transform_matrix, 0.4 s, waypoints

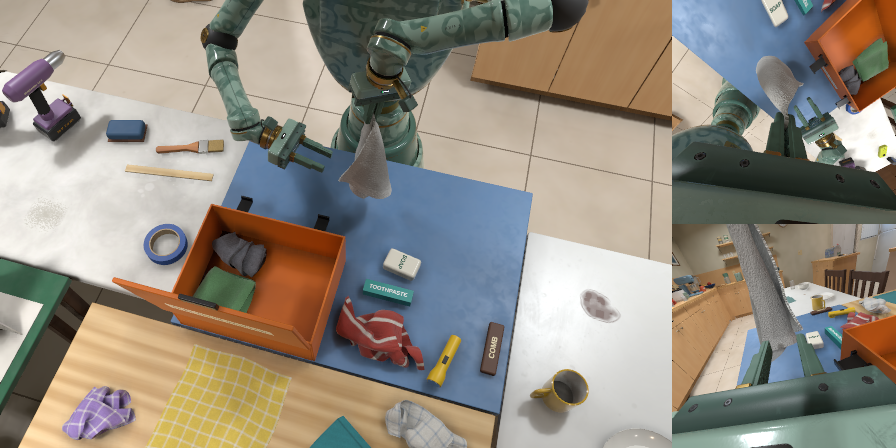R 408 -57 207, 17 97 -14, 99 -17 1, 35. L 393 48 382, 4 -15 -99, 55 -82 15, 3. Base. Camera 1169 197 1368, -46 -14 -88, -25 97 -2
right matrix: 0.012 0.985 0.170 0.408 0.144 -0.170 0.975 -0.057 0.990 0.013 -0.144 0.207; gripper: 0.035
left matrix: 0.833 0.552 0.043 0.393 0.551 -0.821 -0.151 0.048 -0.048 0.150 -0.988 0.382; gripper: 0.003
base: 0.000 0.000 0.000

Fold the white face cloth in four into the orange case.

right matrix: -0.030 0.996 -0.088 0.431 0.262 0.093 0.960 -0.048 0.964 0.006 -0.264 0.213
left matrix: 0.832 0.554 0.043 0.392 0.553 -0.819 -0.153 0.049 -0.049 0.151 -0.987 0.382; gripper: 0.000
